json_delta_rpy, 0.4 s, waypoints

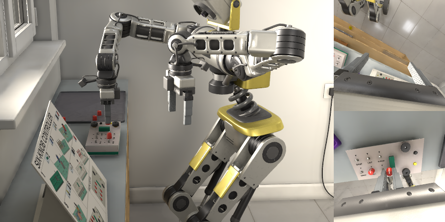R 445 -65 90, 0 0 -100, -21 -98 0, 16. L 321 312 223, 0 0 -100, 0 100 0, 110. Base. Camera 830 1588 710, -33 -89 -33, -94 34 1

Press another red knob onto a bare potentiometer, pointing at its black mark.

{"right": {"position": {"x": 0.1, "y": 24.7, "z": -16.0}, "rotation": {"roll": 0.2, "pitch": -0.3, "yaw": 2.8}, "grip": 0.00}, "left": {"position": {"x": 0.0, "y": -0.1, "z": 0.0}}}
